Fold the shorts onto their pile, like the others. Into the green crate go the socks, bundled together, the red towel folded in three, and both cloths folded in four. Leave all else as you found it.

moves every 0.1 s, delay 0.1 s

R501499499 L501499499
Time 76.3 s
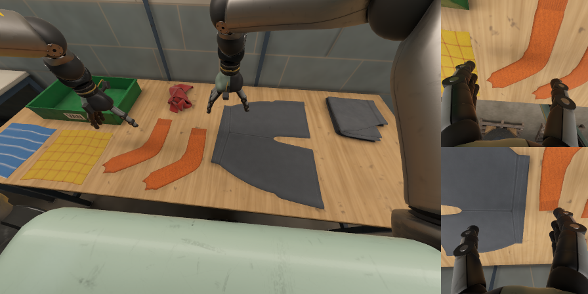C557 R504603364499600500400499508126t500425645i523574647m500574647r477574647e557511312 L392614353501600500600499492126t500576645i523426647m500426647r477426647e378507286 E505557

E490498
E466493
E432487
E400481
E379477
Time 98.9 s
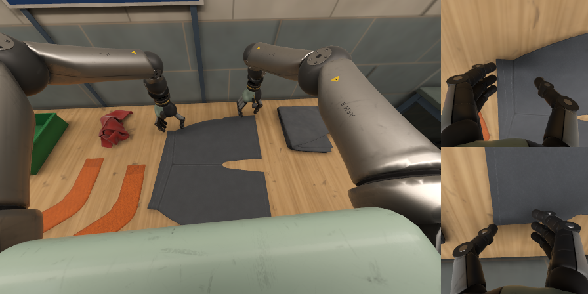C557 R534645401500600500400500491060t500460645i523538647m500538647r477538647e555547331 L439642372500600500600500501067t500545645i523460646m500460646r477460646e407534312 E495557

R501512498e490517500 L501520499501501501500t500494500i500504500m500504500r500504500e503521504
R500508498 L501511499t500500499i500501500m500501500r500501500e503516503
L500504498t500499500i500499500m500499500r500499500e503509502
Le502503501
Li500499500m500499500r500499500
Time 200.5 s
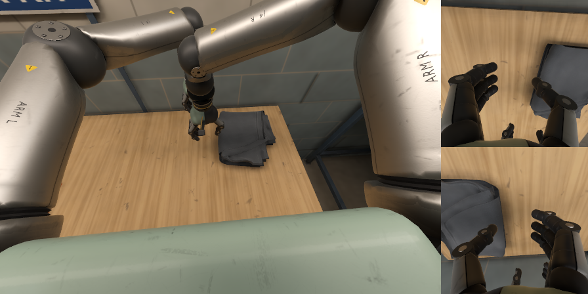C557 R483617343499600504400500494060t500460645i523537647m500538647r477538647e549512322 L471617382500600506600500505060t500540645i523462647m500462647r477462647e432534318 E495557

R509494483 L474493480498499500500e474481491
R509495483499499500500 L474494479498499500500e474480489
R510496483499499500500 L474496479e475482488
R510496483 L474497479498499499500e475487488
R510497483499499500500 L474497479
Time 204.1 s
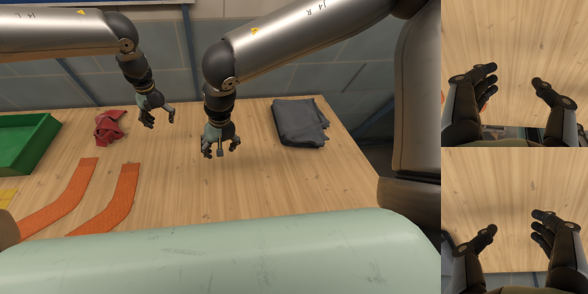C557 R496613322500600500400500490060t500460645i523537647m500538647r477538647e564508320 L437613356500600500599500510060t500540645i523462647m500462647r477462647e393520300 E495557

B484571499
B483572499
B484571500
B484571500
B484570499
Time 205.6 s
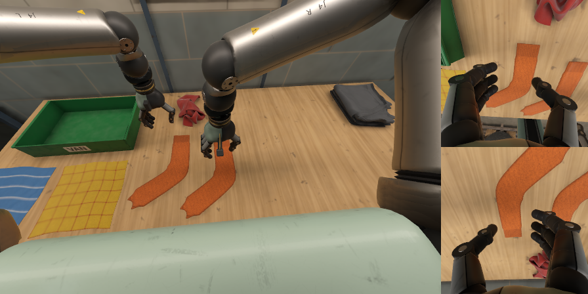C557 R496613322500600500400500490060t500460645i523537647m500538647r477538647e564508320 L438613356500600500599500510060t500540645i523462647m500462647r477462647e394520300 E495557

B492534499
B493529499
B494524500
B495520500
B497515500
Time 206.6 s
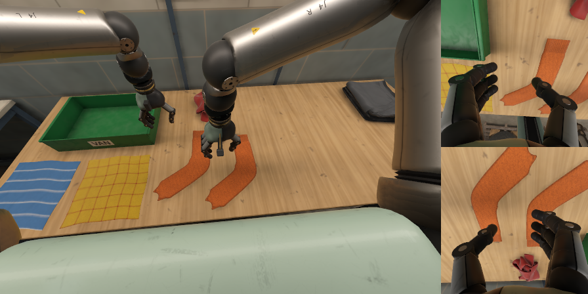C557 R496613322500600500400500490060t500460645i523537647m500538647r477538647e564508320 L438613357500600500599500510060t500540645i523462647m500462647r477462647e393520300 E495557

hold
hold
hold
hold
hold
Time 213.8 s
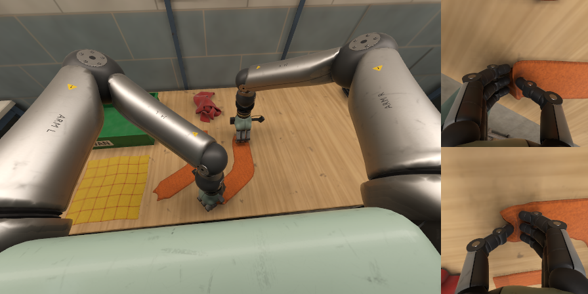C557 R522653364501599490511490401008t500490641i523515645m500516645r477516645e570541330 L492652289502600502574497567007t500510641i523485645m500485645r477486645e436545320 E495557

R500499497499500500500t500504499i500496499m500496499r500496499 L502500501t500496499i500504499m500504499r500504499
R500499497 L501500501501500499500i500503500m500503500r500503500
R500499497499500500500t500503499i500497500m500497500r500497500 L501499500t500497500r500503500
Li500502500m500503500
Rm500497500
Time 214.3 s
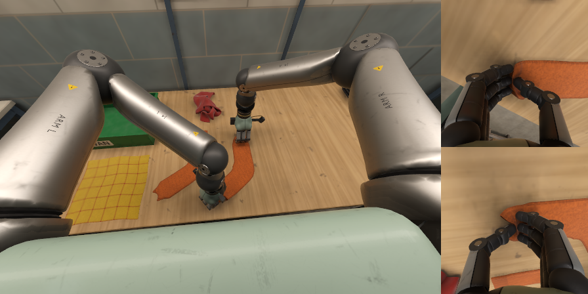C557 R522652363501599488511488401000t500494640i523511644m500512645r477511644e570541330 L493652290503600503574496567001t500507641i523489645m500489645r477490644e436545320 E495557

Rt500503500i500498500r500498500 L500500500t500497499i500502500r500502500
Rm500497499 Lt500496499i500503500m500504499r500502500
Rm500496499 Lm500505499r500502500
Rt500504499i500498500m500495499r500498500 Lt500495499r500502500
Lt500495498i500502500m500506499r500502500
Ri500498500r500498500 Lt500494498r500502500
Rt500505498i500498500m500494498r500498500 Li500502500m500507498r500502500
Lr500502500
Rm500493498 Lt500493497i500502499
Rt500505498i500499500r500499500 Lm500508497r500502499
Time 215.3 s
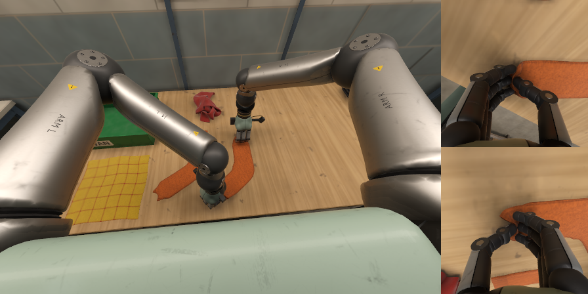C557 R522652363501599488511488401000t500495642i523506644m500512646r477506644e570541330 L493652291503600503574496567000t500506642i523494644m500489646r477495645e436545320 E495557

hold
Rt500506498r500499500 Li500501500m500508498
Ri500499500m500492498 Lr500501500
R499497499r500498500 L499497499
R499490499t500506497i500498499e496492501 L499491499e499490500
R499481498m500491497e496483501 L500482499t500493497i500501500m500509497e499482500
R500475498t500507497e497477501 L500476498e499477500
R500474498i500499500r500499499e498477500 L500474498i500501500r500501500e498475500
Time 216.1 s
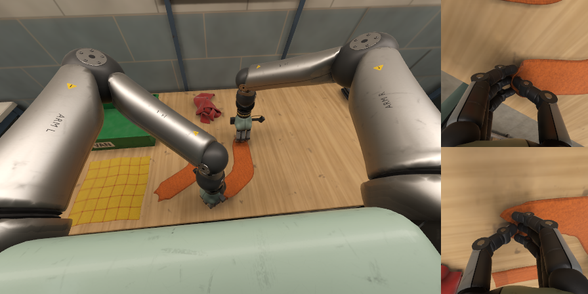C557 R522652363501599488511488401000t500496642i523504644m500512647r477505645e570541330 L493652290503600503574496567000t500505642i523495644m500488647r477497644e436544320 E495557

R500474499e498478500 L500474499t500493497e497476500
R500476499e497480501 L499476499i500501500e497478500
R500482499e496483501 L499482499e498482500
R499490499m500490496e495491501 L500491499r500501500e499490501
Lt500492497i500501500m500510497
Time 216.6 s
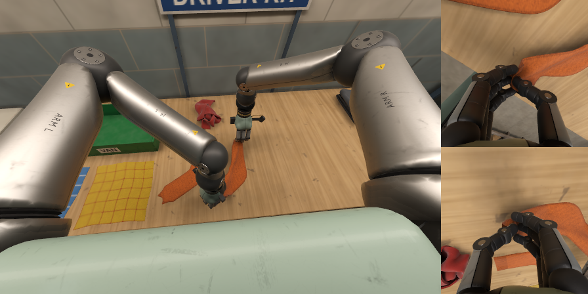C557 R522652363501599488511488401000t500497642i523503644m500513647r477503644e570541330 L493651290503600503574496567000t500505643i523496644m500488647r477497644e436544320 E495557

hold
R500500499
Lt500492496i500501500m500511496r500501500
Li500502500m500512496
hold
Lr500501500
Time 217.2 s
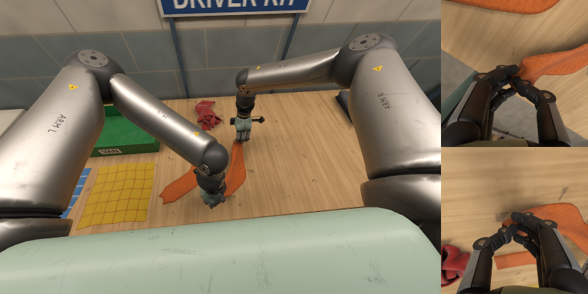C557 R522653363501599488511488401000t500497642i523503644m500513647r477503644e570542330 L493652290503600503574496567000t500504643i523498645m500488648r477499644e436545320 E495557

R499498499 L498499499t500491496
R494495500 L493496500
R488491500 L487492501
R480489501500500499500 L478490501r500501499
R473490502 L471492502
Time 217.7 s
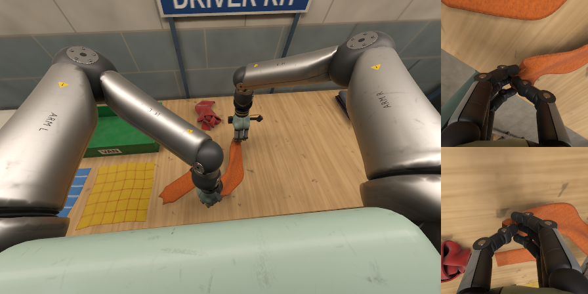C557 R518651364501599488511488401000t500497642i523503644m500513647r477503644e568541330 L489650291503600503574496567000t500504643i523499644m500488648r477499644e432543320 E495557

R470494503 L468495503i500501499m500513495
R469498504 L468498504
R471500504 L469499504
R471499503 L469499504
R471498502 L470499503
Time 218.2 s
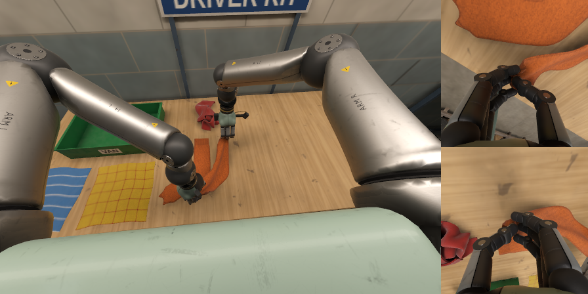C557 R503649366502599487511487401000t500497642i523503644m500513647r477503644e554542331 L473648294503600503574495567000t500504643i523500644m500488648r477500643e414540316 E495557

R471499501 L470500502e463496484
R471501500 L469502500e464498482
R471504499 L469504499e462500480
R472506498 L470506499e462504478
R475507498 L473507499e464512477
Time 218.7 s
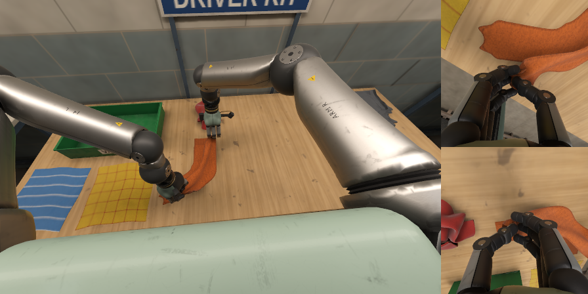C557 R487650366502599487511487401000t500497642i523503644m500513647r477503644e538546329 L456649295503600503574495567000t500504643i523500644m500488648r477500643e394539306 E495557

R482505498 L480506498e471516480
R491503498 L489503498e481513486
R498501499 L497501499e492506494
Le500500500
L502499499
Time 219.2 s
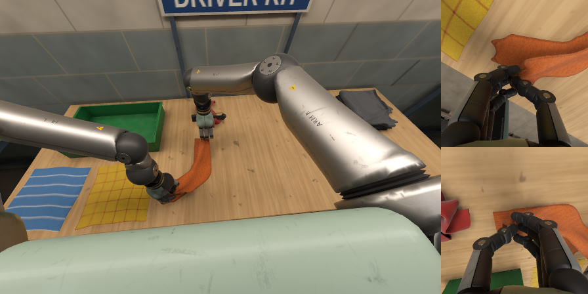C557 R480652366502599487511487401000t500497642i523503644m500513647r477503644e529549327 L448651295503600503574495567000t500504643i523500644m500488648r477500643e382545298 E495557

hold
hold
hold
R502499497
hold
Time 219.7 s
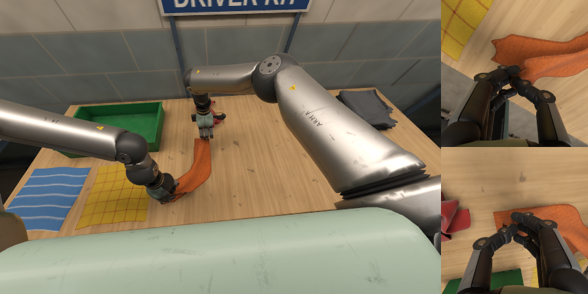C557 R480652366502599487511487401000t500497642i523503644m500513647r477503644e528549327 L448651295503600503574495567000t500504643i523500644m500488648r477500643e382544298 E495557

L502499499
R502499499
hold
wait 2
R501502499 L501503499
R501510499e497510499 L501510499e498511499
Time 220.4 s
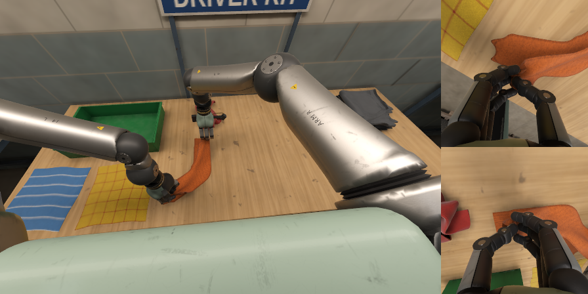C557 R480652366502599487511487401000t500497642i523503644m500513647r477503644e529549327 L448651294503600503574495567000t500504643i523500644m500488648r477500643e382544298 E495557

R501518498e498518499 L501517499e498519498
R501520498e498523499 L501520500e498521499
R501516500e498520499 L501517500e498518500
R502510499e498514499 L501511499500500500500e498511499
R502503498e498507498
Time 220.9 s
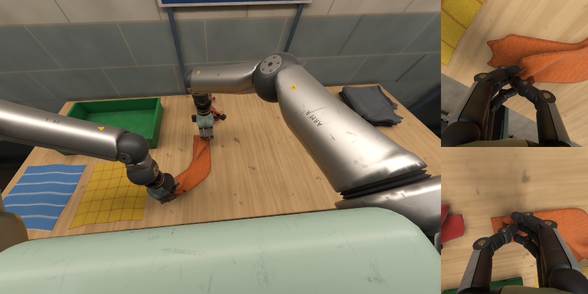C557 R480652366502599487511487401000t500497642i523503644m500513647r477503644e529548327 L448652295503600503574495567000t500504643i523500644m500488648r477500643e382545298 E495557

Re497502499
R501500498
hold
hold
hold
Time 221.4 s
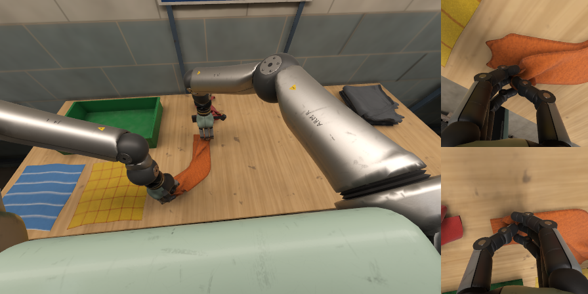C557 R480653366502599487511487401000t500498642i523503644m500513647r477503644e529549327 L448652295503600503574495567000t500504643i523500644m500488648r477500643e382545298 E495557

hold
R498499500 L498499500
R493500503i500499500m500491497 L494500502
R487502505r500499500 L488502505
R484505506 L484504506e482509483
R485509505t500504498 L485509506e481516481
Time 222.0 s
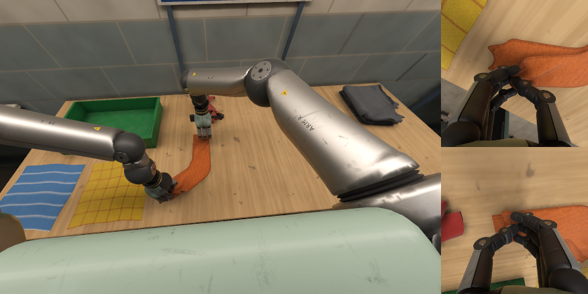C557 R476653367502599487511487401000t500499641i523503644m500511647r477503644e522551325 L445653296503600503574495567000t500504643i523500644m500488648r477500643e378545295 E495557

R488512504 L488513504
R494510502501500501500 L494511502
R498506500t500502500i500501501m500492498r500501501 L498507501
R502504499t500500501i500502501m500493498r500502501
Rt500505498i500499500m500491497r500499500 L501501499
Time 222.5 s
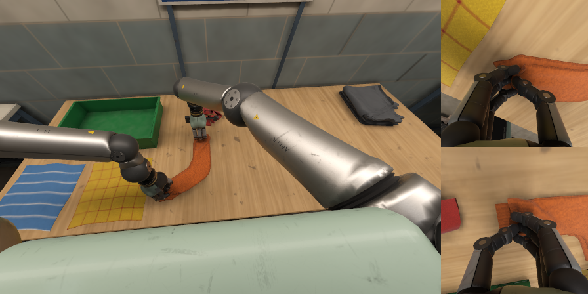C557 R471659370501599487511487401000t500499641i523503644m500511647r477503644e512560318 L439658298503600503574495567000t500504643i523500644m500488648r477500643e373551289 E495557

R501499498t500506497m500491496
Ri500498499
Rt500506497m500490496
Rr500499500
hold
R503499497
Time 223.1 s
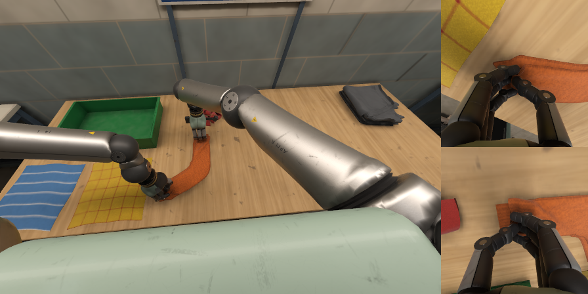C557 R471659370501599488511488401000t500499642i523502644m500511648r477502644e511561318 L439658298503600503574495567000t500504643i523500644m500488648r477500643e373551289 E495557

hold
hold
hold
Rt500504498i500500501m500491496r500501500 L501499500498500501500t500493496i500499501m500511496r500499501
Rt500499500i500503501m500494497r500503501 L501499500497500503500t500498499i500496502m500509497r500496502
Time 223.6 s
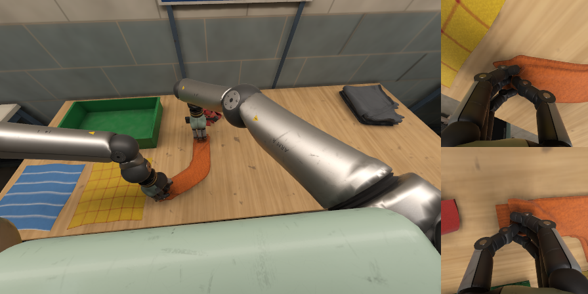C557 R471659370501599488511487401000t500499642i523502644m500511648r477501644e512561318 L439658298503600503574496567000t500504643i523500644m500488648r477500643e373551289 E495557

R503499499502500500500t500490503i500509503m500500499r500509503 L500499499t500506501i500491503m500502498r500490503
R503499500503500500500t500491503i500506502m500498499r500506502 L500499498i500494502m500504498r500493502
R502498500503500500500t500490503i500507502m500501500r500507502 L499499497t500509501i500493501m500501498r500492501
R500498500503500501500t500495502i500503501m500499500r500503501 L498499496500500501500t500506501i500497500m500501499r500497500
R501498501t500494501i500505500m500504500r500505500 L498499497499500501500t500508501i500495500m500497500r500495501
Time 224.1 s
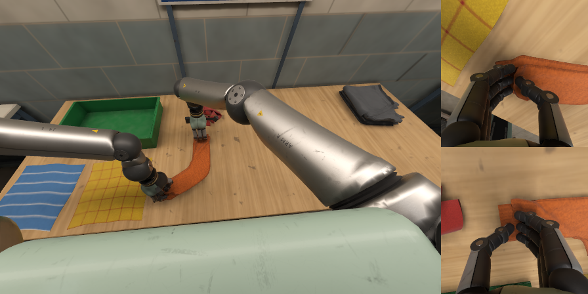C557 R471659371501600491511491401003t500490645i523510647m500511647r477509646e513559320 L438658298501600501574499567003t500511644i523491646m500490646r477491646e374551291 E495557

R502499501502500500500t500498500i500501500m500501500r500501500 L499499497t500503501r500497501
R501499500502500500500t500495500i500504500m500504500r500504500 L499499497t500504500i500494500m500495500r500495500
R501499501t500498500i500501500m500501500r500501500 L499499497t500501500i500498500m500498500r500498500
R502499501502500500500t500496500i500504500m500504500r500504500 L499499497t500505499i500495500m500495500r500495500
R501499500t500499500i500501500m500501500r500501500 L498500497t500502500i500498500m500498500r500498500
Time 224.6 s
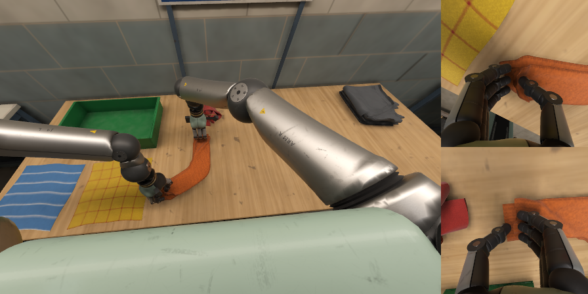C557 R471659373501600494511494401011t500485645i523513647m500514647r477513647e515558320 L437658297500600500574500567013t500516645i523486646m500486646r477486646e374551290 E495557

R502498501501500501500t500496500i500504500m500504500r500504500 L499500497t500504500i500495500m500495500r500495500
R501499501501500501500t500499500i500501500m500501500r500501500 L499499497t500502500i500498500m500498500r500498500
R502499502t500496500i500504500m500504500r500504500 L499499497t500505500i500495500m500495500r500495500
R502499501501500500500t500499500i500501500m500501500r500501500 L498499497500500501500t500503500i500498500m500498500r500498500
R501499501t500496500i500504500m500504500r500504500 L498499497t500505500i500496500m500495500r500495500
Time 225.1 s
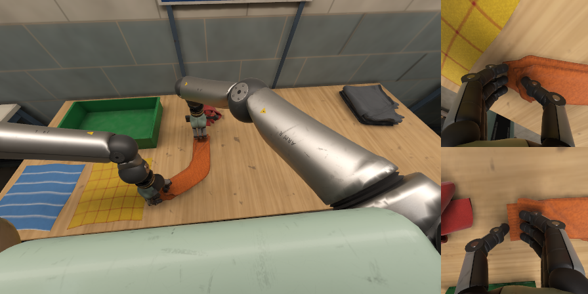C557 R471659374500600496511496401019t500481645i523517647m500518647r477517647e515558320 L436658295500600500574500567023t500522645i523480646m500480646r477480646e372551289 E495557

R501498501501500500500t500493500i500507500m500506500r500507500 L499499498t500507500i500493500m500493500r500493500
Rt500490500i500510500m500509500r500510500 Lt500511500i500491500m500490500r500490500
Rt500488500i500511500m500511500r500511500 Lt500511500i500489500m500489500r500489500
Rt500488500i500511500m500512500r500512500 L501499499t500510500i500490500m500490500r500490500
Rt500490500i500509500m500510500r500509500
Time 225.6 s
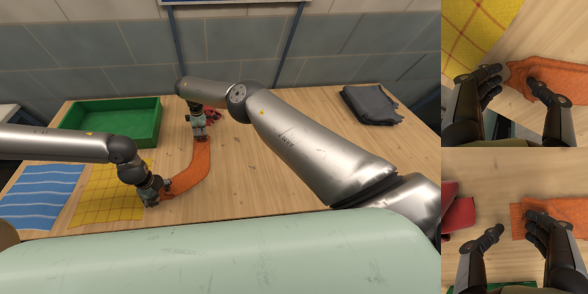C557 R470659375500600497511497401040t500471645i523529647m500528647r477528647e514559320 L435658295499600500574501567046t500533645i523469646m500469646r477469647e372551288 E495557

Rr500506500
hold
hold
hold
R502494497 L501496499
R502487496 L501492499
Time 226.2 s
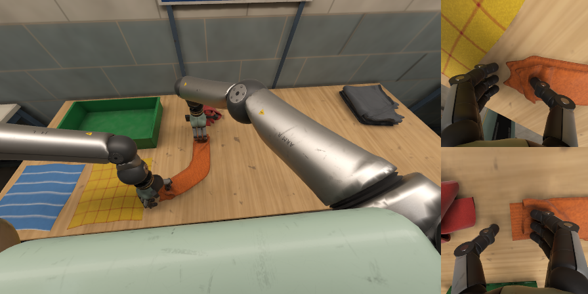C557 R470659375500600497511497401056t500463645i523535647m500536647r477536647e514559320 L435658295499600500574501567055t500537645i523464646m500464646r477464646e372551288 E495557

R503478494 L502490499
R505472493 L502492499500500499500t500502500i500498500m500498500r500498500
R510470494 L503496501501500499500
R515472494 L504500502502500498500
R519474494 L505503502502500498500t500503500i500498500m500498500r500498500
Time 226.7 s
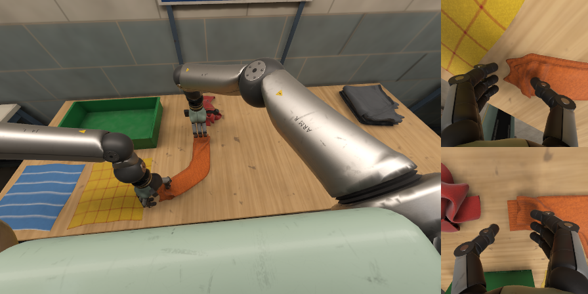C557 R472647373500600498511498401056t500463645i523536647m500536647r477536647e522548324 L436655295500600500574500567058t500538645i523463646m500463646r477463646e371549287 E495557

R522477494 L504503502502500498500t500502500r500498500
R525480494 L502503501
R527484494 L501502500
R529486494 L501502499
R529488493
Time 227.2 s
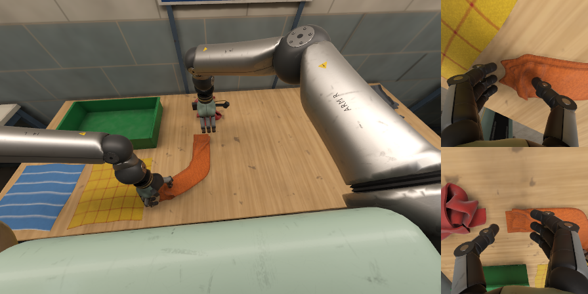C557 R484635371500600498511498401056t500463645i523536647m500536647r477536647e539537329 L437657296503600503574496567061t500540645i523462646m500461646r477461646e370551286 E495557

R530489494 L501502499
R530491493 L501502499
R530492493 L501502499
R530493493501500500500m500499500 L501501499
R530494492 L501501499
